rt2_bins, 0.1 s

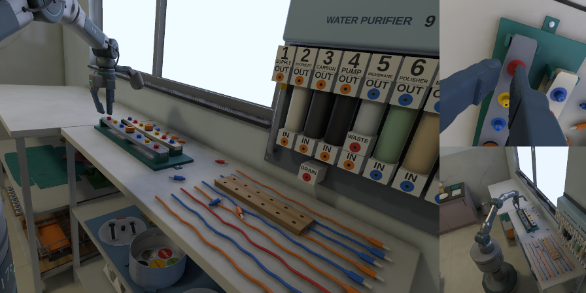R 411 613 925, 3 0 -100, 96 28 3, 16. Base. Camera 292 -493 1197, 50 80 -33, 87 -48 15

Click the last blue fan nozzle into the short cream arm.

0 128 129 125 128 128 128 210 128 128 128
